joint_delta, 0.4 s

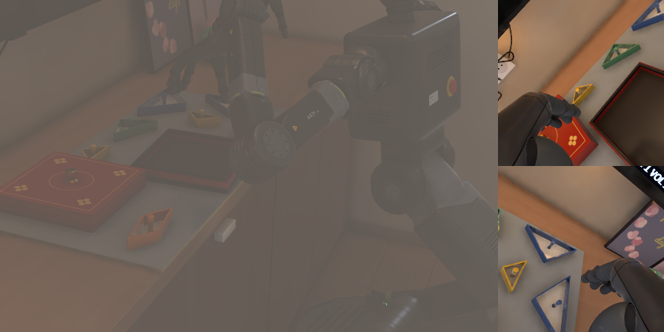R joints 126 26 -83 116 -98 96 -91, 435 -34 274, 0 0 -100, 100 0 0, 96, tips 15 -12 123, 21 106 124, 4 106 125, -13 107 122, -28 104 102. L joints 0 77 56 136 90 -103 36, 325 377 242, 0 0 -100, -100 0 0, 96, tips 15 12 123, 21 -106 124, 4 -106 125, -13 -107 122, -28 -104 102. Torso joints 182. Base. Camera -670 1698 837, 50 -76 -42, -82 -56 4

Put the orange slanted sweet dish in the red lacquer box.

R501496500498501502501500 L500495502498499497495500 B498507507
